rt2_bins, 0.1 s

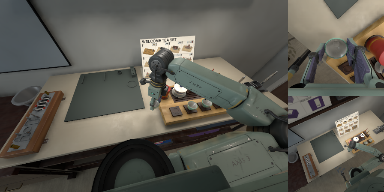R 517 -129 105, 0 1 -100, 77 -64 -1, 51. Base. Head -11 50. Camera 231 -15 528, 63 -12 -77, -19 -98 0

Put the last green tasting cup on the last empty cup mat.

0 122 111 129 128 128 128 159 128 128 128 128 128
